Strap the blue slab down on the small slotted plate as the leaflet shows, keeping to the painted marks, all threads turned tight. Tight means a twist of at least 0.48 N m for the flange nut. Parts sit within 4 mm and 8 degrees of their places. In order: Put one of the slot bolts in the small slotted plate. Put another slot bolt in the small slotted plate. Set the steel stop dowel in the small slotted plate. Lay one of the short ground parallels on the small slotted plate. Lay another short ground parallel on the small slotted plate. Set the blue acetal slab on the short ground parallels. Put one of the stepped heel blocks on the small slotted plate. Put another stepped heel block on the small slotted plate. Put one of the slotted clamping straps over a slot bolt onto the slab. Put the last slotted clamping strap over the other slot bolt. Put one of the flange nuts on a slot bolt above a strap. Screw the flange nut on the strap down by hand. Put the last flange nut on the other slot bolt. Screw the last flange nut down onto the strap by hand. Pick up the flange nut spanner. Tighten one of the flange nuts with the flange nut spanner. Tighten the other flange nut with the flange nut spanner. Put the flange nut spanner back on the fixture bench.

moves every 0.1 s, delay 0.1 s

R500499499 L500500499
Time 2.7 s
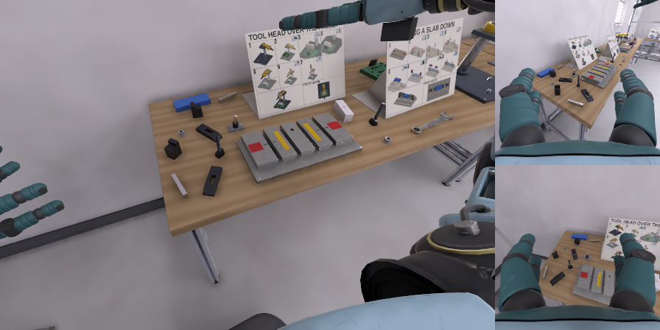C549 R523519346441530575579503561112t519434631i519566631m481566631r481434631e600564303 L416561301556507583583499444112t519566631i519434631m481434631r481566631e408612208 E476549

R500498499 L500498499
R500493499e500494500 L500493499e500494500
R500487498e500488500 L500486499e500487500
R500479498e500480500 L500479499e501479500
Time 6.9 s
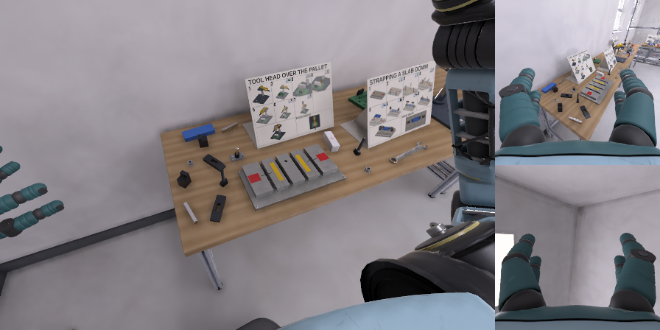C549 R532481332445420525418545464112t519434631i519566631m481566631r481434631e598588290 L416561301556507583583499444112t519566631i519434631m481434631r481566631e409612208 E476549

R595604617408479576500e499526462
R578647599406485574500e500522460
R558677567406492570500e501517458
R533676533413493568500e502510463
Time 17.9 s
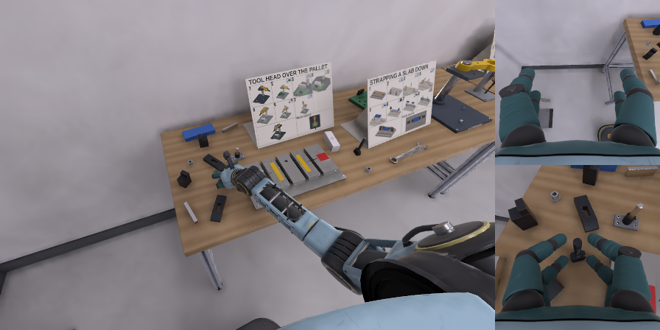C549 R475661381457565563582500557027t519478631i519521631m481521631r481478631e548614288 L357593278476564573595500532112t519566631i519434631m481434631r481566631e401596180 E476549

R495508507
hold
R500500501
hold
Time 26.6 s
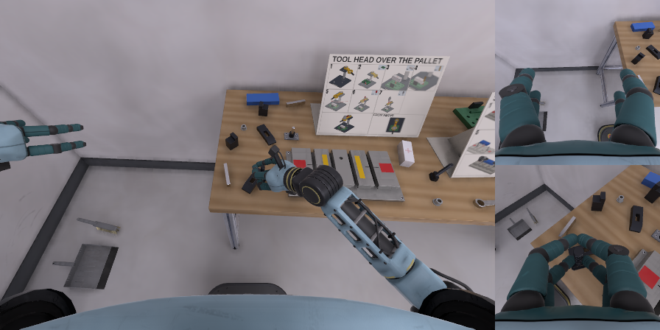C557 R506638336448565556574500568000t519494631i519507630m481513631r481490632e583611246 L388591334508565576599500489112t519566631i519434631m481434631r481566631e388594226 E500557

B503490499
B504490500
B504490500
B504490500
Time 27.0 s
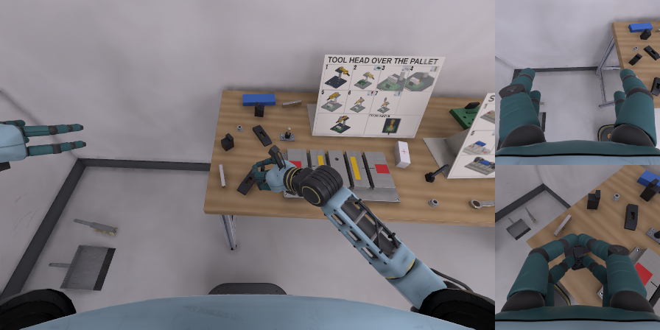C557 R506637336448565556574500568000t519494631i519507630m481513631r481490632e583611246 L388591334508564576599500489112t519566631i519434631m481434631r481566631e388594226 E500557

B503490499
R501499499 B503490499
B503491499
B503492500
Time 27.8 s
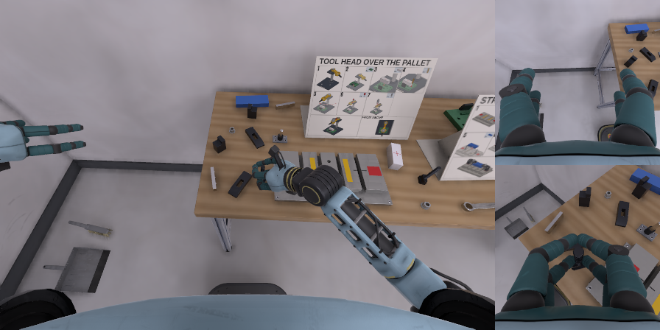C557 R506638336448565556574500568000t519494631i519507630m481513631r481490632e582611246 L388591334508564576599500489112t519566631i519434631m481434631r481566631e387594226 E500557

B500498500
hold
hold
B501498500
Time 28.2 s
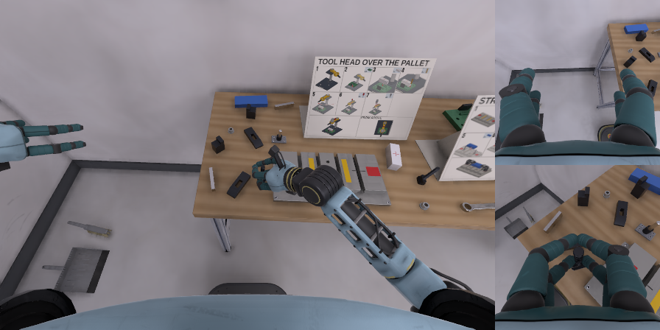C557 R506638336448565556574500568000t519494631i519507630m481513631r481490632e582611246 L388591334508564576599500489112t519566631i519434631m481434631r481566631e387594226 E500557

B502496499
B502495499
B502494500
B503492500
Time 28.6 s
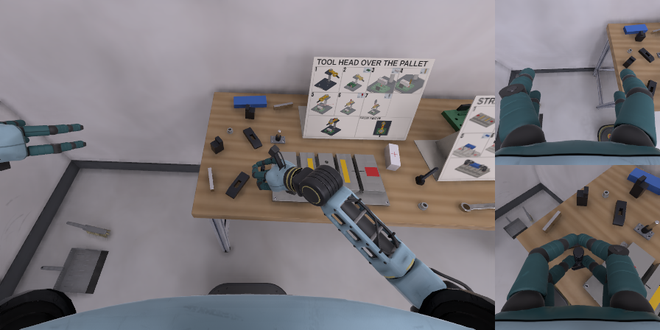C557 R506638336448565556574500568000t519494631i519507630m481513631r481490632e583611246 L388591334508565576599500489112t519566631i519434631m481434631r481566631e387594226 E500557

B503491500
B503491499
B503491499
B503490499
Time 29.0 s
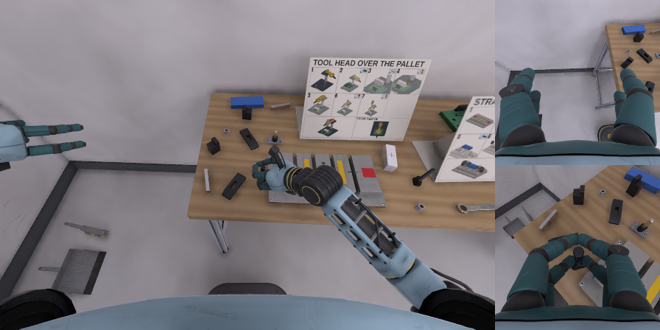C557 R506638336448565556574500568000t519494631i519507630m481513631r481490632e583611246 L388591334508564576599500489112t519566631i519434631m481434631r481566631e388594226 E500557

B504489500
B504489500
B504490500
B503491499
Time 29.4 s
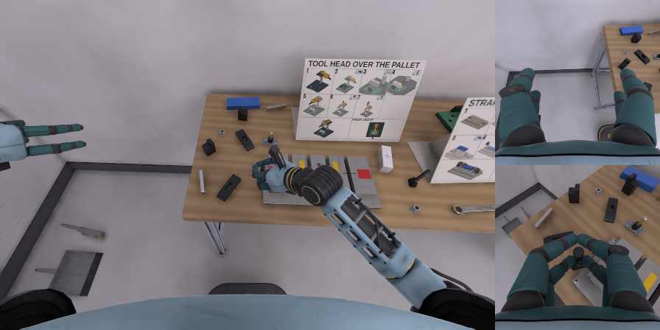C557 R506638336448565556574500568000t519494631i519507630m481513631r481490632e583611246 L388591334508564576599500489112t519566631i519434631m481434631r481566631e388594226 E500557

B503491499
B503491499
B503492500
B502493500
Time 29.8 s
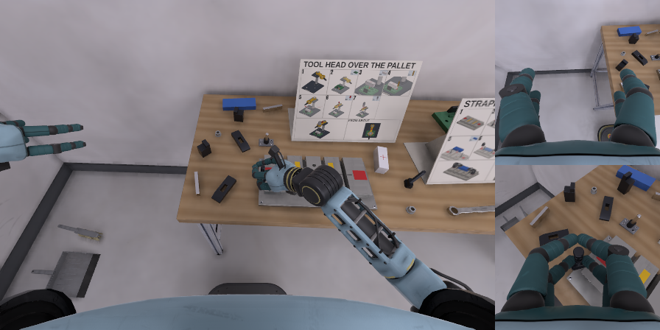C557 R506637336448565556574500568000t519494631i519507630m481513631r481490632e583611246 L388591334508564576599500489112t519566631i519434631m481434631r481566631e388594226 E500557

B502494500
B501496500
B501497500
hold
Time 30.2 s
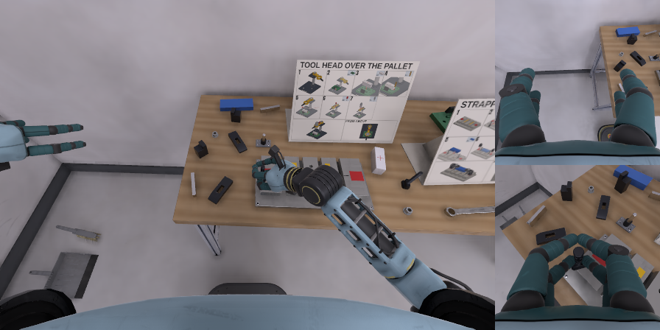C557 R506638336448565556574500568000t519494631i519507630m481513631r481490632e582611246 L387591333508565576599500489112t519566631i519434631m481434631r481566631e387594226 E500557

hold
B500499500
B501497500
B502496500
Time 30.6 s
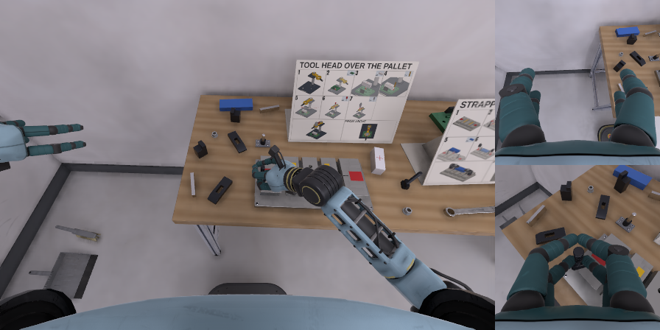C557 R507638336448565556574500568000t519494631i519507630m481513631r481490632e583611246 L388591334508564576599500489112t519566631i519434631m481434631r481566631e388594226 E500557

B502495500
B502494499
B502492499
B503492499
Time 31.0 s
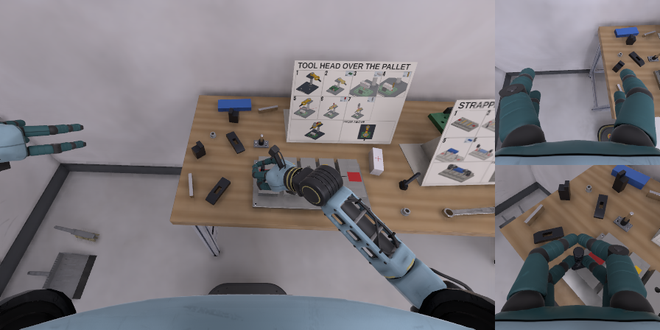C557 R506638336448565556574500568000t519494631i519507630m481513631r481490632e583611246 L388591334508564576599500489112t519566631i519434631m481434631r481566631e388594226 E500557

B503491500
B504490500
B504490500
B504490499
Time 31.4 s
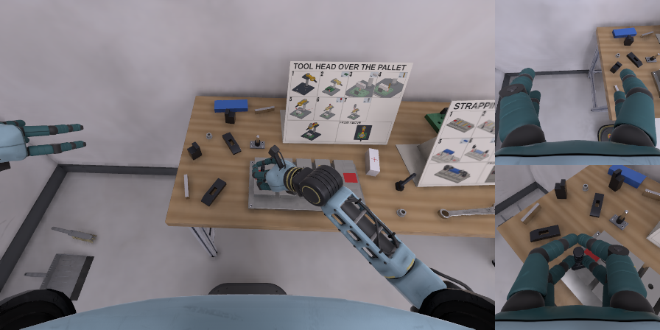C557 R506638336448565556574500568000t519494631i519507630m481513631r481490632e583611246 L388591334508564576599500489112t519566631i519434631m481434631r481566631e388594226 E500557

B503490499
B503489500
B503490500
B503491499
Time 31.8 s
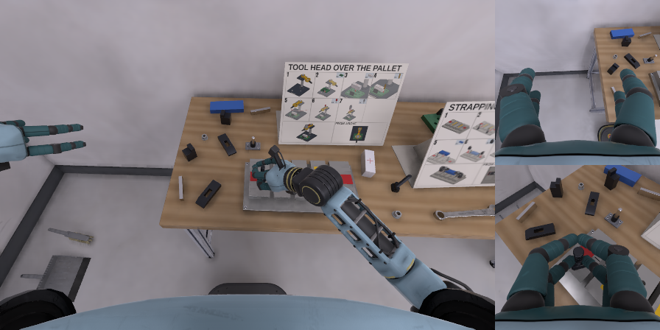C557 R506637336448565556574500568000t519494631i519507630m481513631r481490632e583611246 L388591334508564576599500489112t519566631i519434631m481434631r481566631e388594226 E500557

B503492499
B503492500
B503493500
B502494500
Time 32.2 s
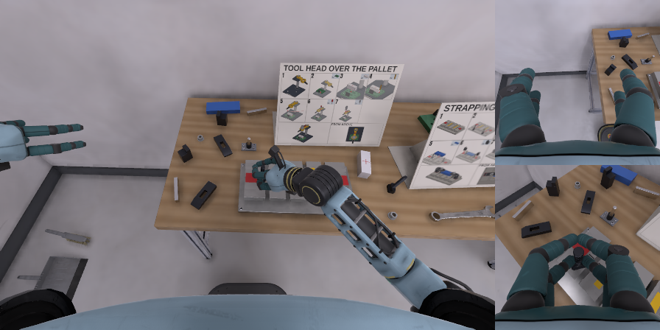C557 R506638336448565556574500568000t519494631i519507630m481513631r481490632e583611246 L388591334508565576599500489112t519566631i519434631m481434631r481566631e387594226 E500557

B501496500
B501497500
hold
hold
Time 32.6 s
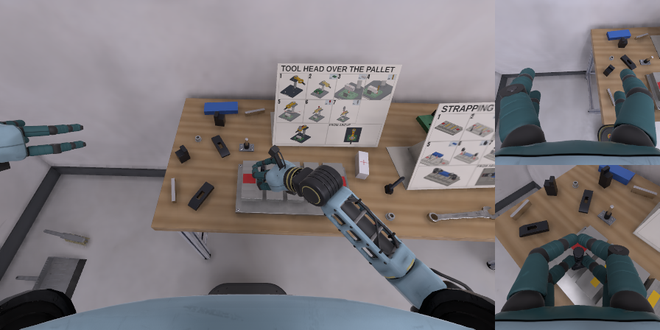C557 R506637336448565556574500568000t519494631i519507630m481513631r481490632e582611246 L388591334508564576599500489112t519566631i519434631m481434631r481566631e387594226 E500557

B500499500
B501497500
B501496500
B502495499
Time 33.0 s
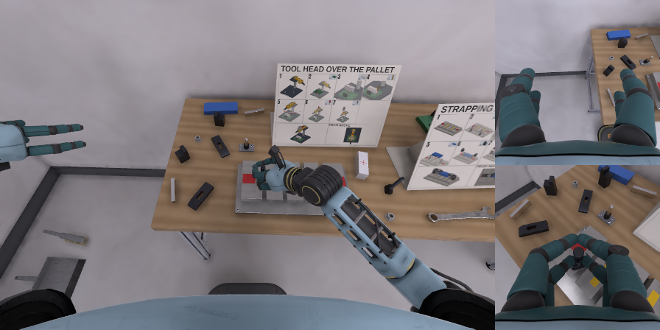C557 R507637336448565556574500568000t519494631i519507630m481513631r481490632e583611246 L388591334508564576599500489112t519566631i519434631m481434631r481566631e388594226 E500557

B502494499
B503492500
B503491500
B503491499
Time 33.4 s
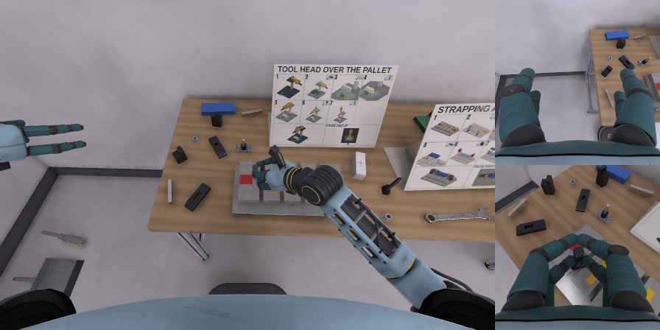C557 R507638336448565556574500568000t519494631i519507630m481513631r481490632e583611246 L388591334508564576599500489112t519566631i519434631m481434631r481566631e388594226 E500557

B503491499
B503490500
B504489500
B504489499
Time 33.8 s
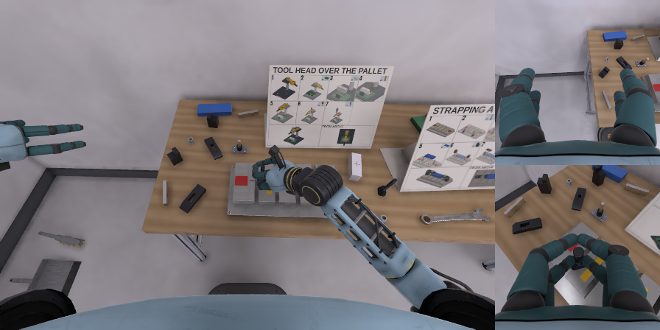C557 R506638336448565556574500568000t519494631i519507630m481513631r481490632e583611246 L388591334508564576599500489112t519566631i519434631m481434631r481566631e388594226 E500557

B504490499
B503490500
B503491500
B503491500
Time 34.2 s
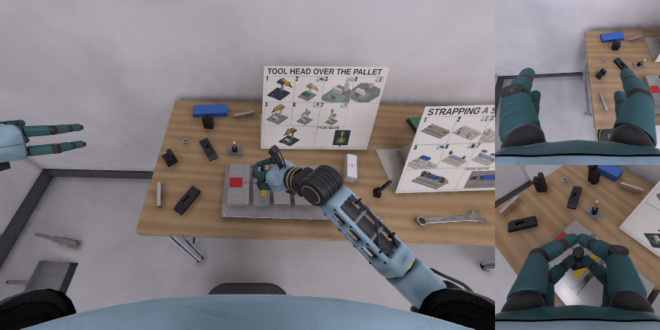C557 R506638336448565556574500568000t519494631i519507630m481513631r481490632e583611246 L388591333508565576599500489112t519566631i519434631m481434631r481566631e387594226 E500557

B503492499
B502493499
B502495500
B502496500
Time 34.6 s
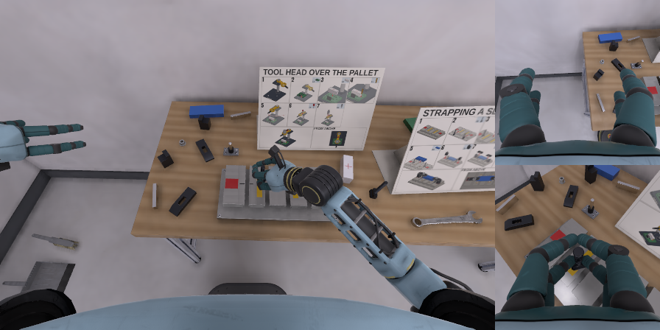C557 R506638336448565556574500568000t519494631i519507630m481513631r481490632e582611246 L388591334508565576599500489112t519566631i519434631m481434631r481566631e387594226 E500557

B501497500
hold
hold
B501499500
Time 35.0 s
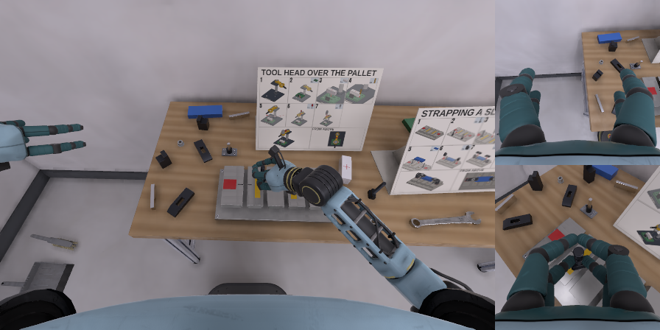C557 R506638336448565556574500568000t519494631i519507630m481513631r481490632e582611246 L388591334508564576599500489112t519566631i519434631m481434631r481566631e387594226 E500557

B501497500
B501496500
B502495500
B503494499
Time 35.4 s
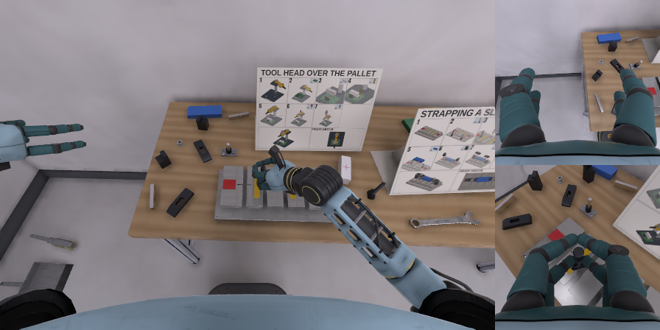C557 R507638336448565556574500568000t519494631i519507630m481513631r481490632e583611246 L388591334508564576599500489112t519566631i519434631m481434631r481566631e388594226 E500557

B503492499
B502491499
B503491500
B503490500
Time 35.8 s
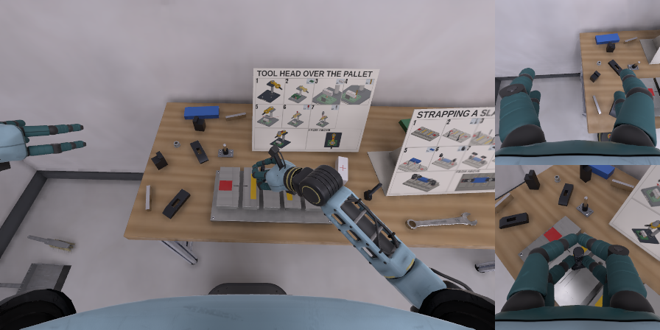C557 R506638336448565556574500568000t519494631i519507630m481513631r481490632e583611246 L388591334508565576599500489112t519566631i519434631m481434631r481566631e388594226 E500557

B504490500
B504490499
B504490499
B503489499
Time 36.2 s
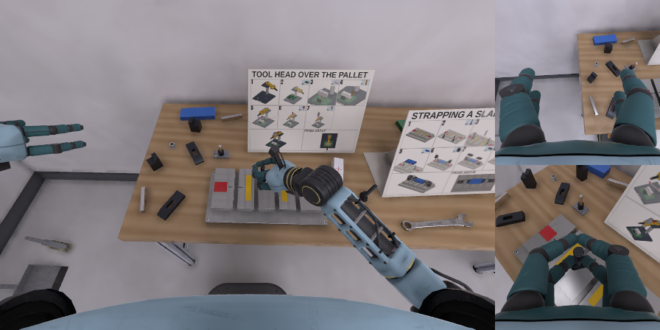C557 R506638336448565556574500568000t519494631i519507630m481513631r481490632e583611246 L388591334508564576599500489112t519566631i519434631m481434631r481566631e388594226 E500557

B503490500
B503491500
B503492500
B503492499
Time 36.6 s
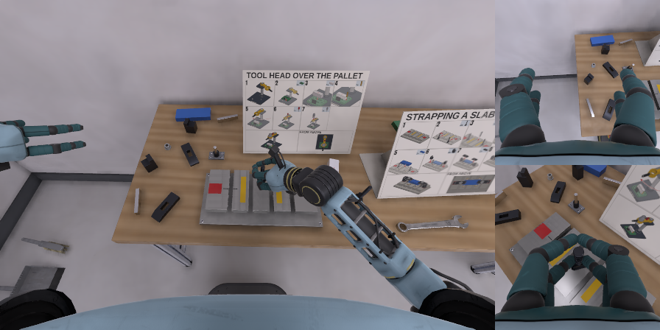C557 R506637336448565556574500568000t519494631i519507630m481513631r481490632e582611246 L388591334508564576599500489112t519566631i519434631m481434631r481566631e387594226 E500557

B502493500
B502494500
B501496500
hold
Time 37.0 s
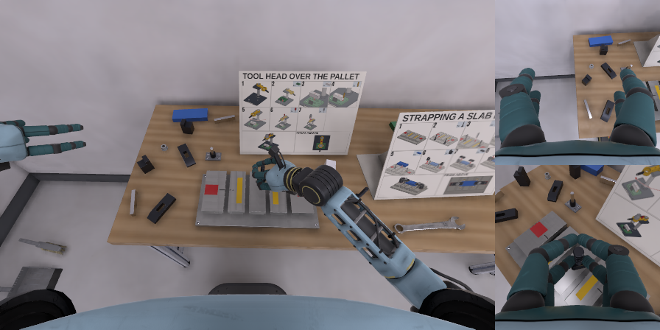C557 R506638336448565556574500568000t519494631i519507630m481513631r481490632e582611246 L388591334508564576599500489112t519566631i519434631m481434631r481566631e387594226 E500557

B500499500
hold
B501498500
B501497500
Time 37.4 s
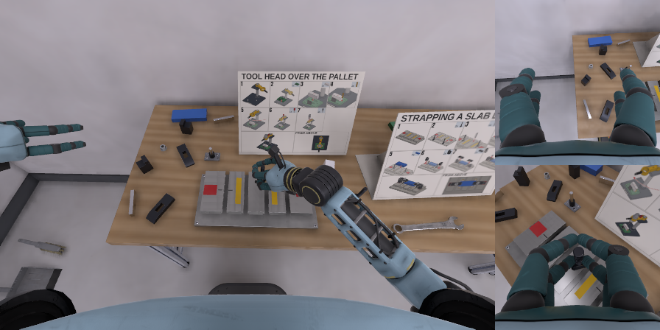C557 R506638336448565556574500568000t519494631i519507630m481513631r481490632e583611246 L388591334508564576599500489112t519566631i519434631m481434631r481566631e387594226 E500557

B502496500
B502495499
B503493499
B503492500
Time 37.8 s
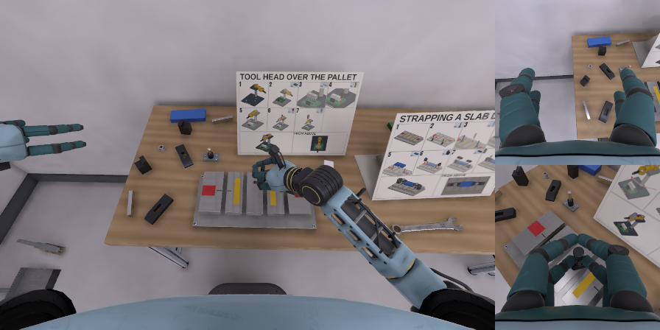C557 R506638336448565556574500568000t519494631i519507630m481513631r481490632e583611246 L388591334508564576599500489112t519566631i519434631m481434631r481566631e388594226 E500557

B503491500
B503491499
B503490499
B503490500
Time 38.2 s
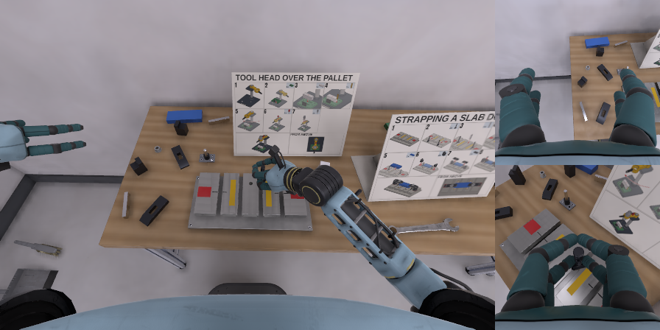C557 R506638336448565556574500568000t519494631i519507630m481513631r481490632e583611246 L388591334508564576599500489112t519566631i519434631m481434631r481566631e388594226 E500557

B503489500
B504490499
B504490499
B504490500
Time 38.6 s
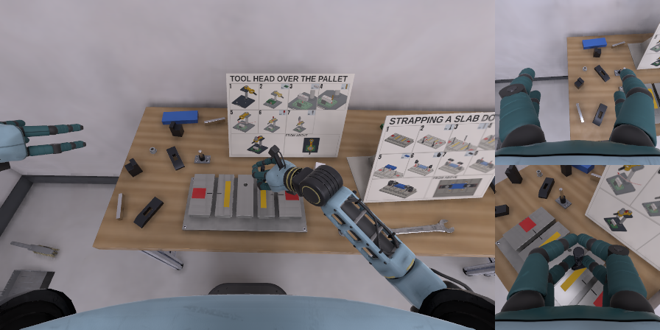C557 R506637336448565556574500568000t519494631i519507630m481513631r481490632e583611246 L388591334508564576599500489112t519566631i519434631m481434631r481566631e387594226 E500557

B503491500
B503492499
B502493499
B502493500
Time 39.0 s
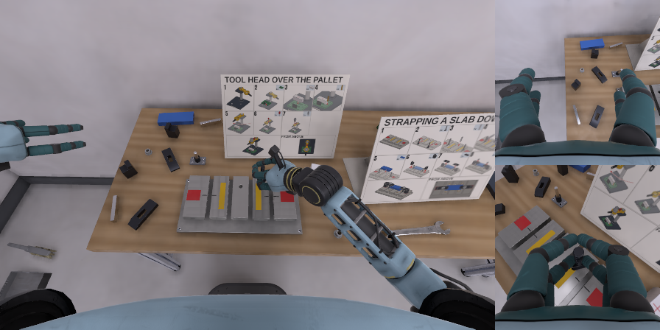C557 R506638336448565556574500568000t519494631i519507630m481513631r481490632e582611246 L388591334508564576599500489112t519566631i519434631m481434631r481566631e387594226 E500557

B502495500
B502496500
hold
B500499500
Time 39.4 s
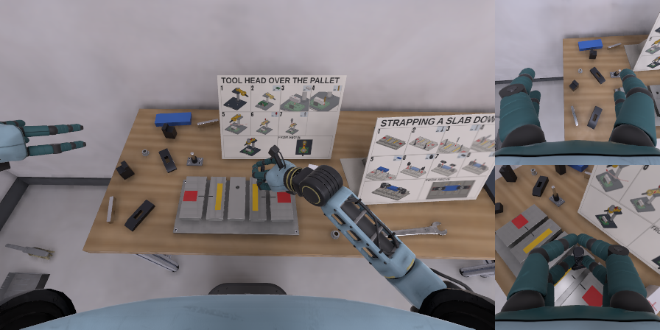C557 R506638336448565556574500568000t519494631i519507630m481513631r481490632e582611246 L388591334508565576599500489112t519566631i519434631m481434631r481566631e387594226 E500557

B500499500
B500498500
B501497500
B502495500
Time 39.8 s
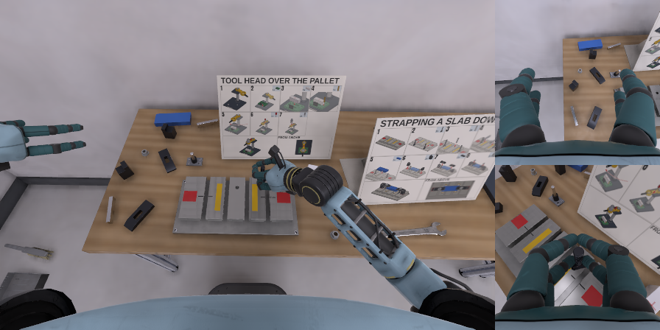C557 R507637336448565556574500568000t519494631i519507630m481513631r481490632e583611246 L388591334508564576599500489112t519566631i519434631m481434631r481566631e388594226 E500557

B502494500
B502493499
B503492499
B503491499
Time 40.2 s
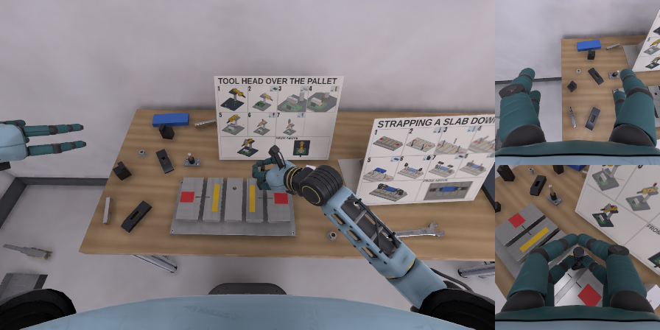C557 R506638336448565556574500568000t519494631i519507630m481513631r481490632e583611246 L388591334508564576599500489112t519566631i519434631m481434631r481566631e388594226 E500557

B503491500
B503491500
B504490500
B504489499
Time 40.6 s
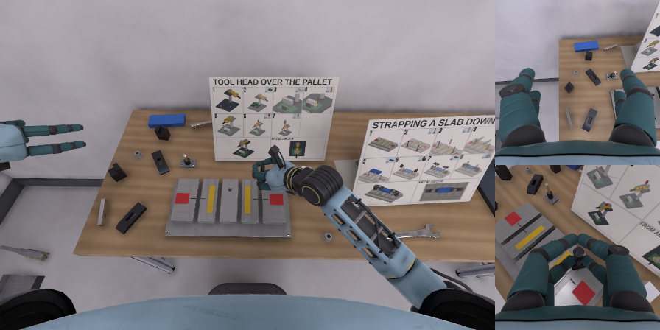C557 R506638336448565556574500568000t519494631i519507630m481513631r481490632e583611246 L388591334508564576599500489112t519566631i519434631m481434631r481566631e388594226 E500557

B504489499
B503490499
B503491500
B503491500
